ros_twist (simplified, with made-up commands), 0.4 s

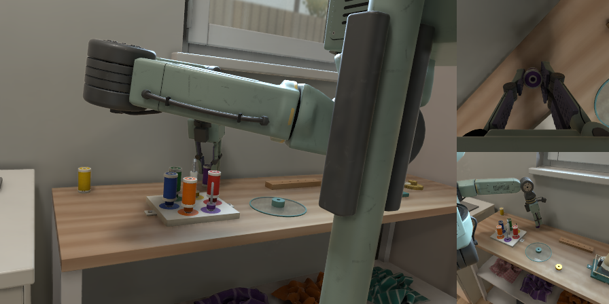R 741 -5 53, 22 -22 -95, -71 -71 0, 26. Base. Camera -125 406 280, 87 -47 -18, -46 -88 9

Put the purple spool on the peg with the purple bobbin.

twist: {linear: {x: -0.109, y: 0.045, z: 0.107}, angular: {x: 0.00, y: 0.00, z: 0.00}}
gripper: {position: 0.022}
cmd_vel: {linear: {x: 0.000, y: 0.000}, angular: {z: 0.000}}
